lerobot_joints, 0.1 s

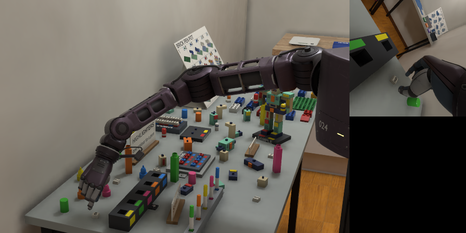R joints 70 49 -91 59 112 -33 -64, 616 -308 823, 24 -18 -96, 60 80 0, 17, tips 13 19 104, 13 60 105, 6 37 62, -8 34 55, -18 33 50. Torso joints 657. Base. Camera 915 907 1519, -37 -86 -35, -92 40 1
{"j1.pos": 70.2, "j2.pos": 49.2, "j3.pos": -91.3, "j4.pos": 59.3, "j5.pos": 111.7, "j6.pos": -33.4, "j7.pos": -64.4, "grip.pos": 21, "thumb_x.pos": 12.6, "thumb_y.pos": 18.8, "thumb_z.pos": 104.5, "index_x.pos": 13.1, "index_y.pos": 60.1, "index_z.pos": 105.1, "middle_x.pos": 5.5, "middle_y.pos": 36.8, "middle_z.pos": 62.2, "ring_x.pos": -8.4, "ring_y.pos": 33.6, "ring_z.pos": 55.3, "little_x.pos": -18.2, "little_y.pos": 33.1, "little_z.pos": 50.2, "t1.pos": 656.6, "forward.pos": 0.0, "left.pos": 0.0, "turn_left.pos": 0.0}

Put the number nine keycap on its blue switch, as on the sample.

{"j1.pos": 67.4, "j2.pos": 47.9, "j3.pos": -89.2, "j4.pos": 57.1, "j5.pos": 113.3, "j6.pos": -33.4, "j7.pos": -68.8, "grip.pos": 21, "thumb_x.pos": 12.7, "thumb_y.pos": 18.9, "thumb_z.pos": 104.5, "index_x.pos": 12.9, "index_y.pos": 60.3, "index_z.pos": 105.2, "middle_x.pos": 5.5, "middle_y.pos": 36.8, "middle_z.pos": 62.3, "ring_x.pos": -8.4, "ring_y.pos": 33.3, "ring_z.pos": 55.6, "little_x.pos": -17.6, "little_y.pos": 32.7, "little_z.pos": 49.7, "t1.pos": 656.5, "forward.pos": -0.1, "left.pos": 0.0, "turn_left.pos": 0.0}
